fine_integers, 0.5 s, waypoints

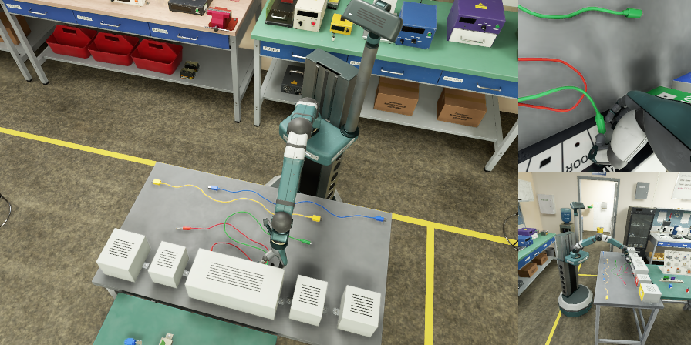R 715 340 899, 79 -17 -59, -38 61 -69, 15, tips 18 26 106, 17 68 108, 6 44 73. Base. Camera 1216 769 2369, -45 -41 -79, -68 73 0
71454,33999,89865,-9045,21056,-6746,1529,1793,2582,10642,1708,6838,10752,633,4383,7315,0,0,0

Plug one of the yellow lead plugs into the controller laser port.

67431,34789,94545,-9420,20793,-6557,1541,1761,2610,10634,1699,6815,10741,634,4379,7431,-8,1,-1
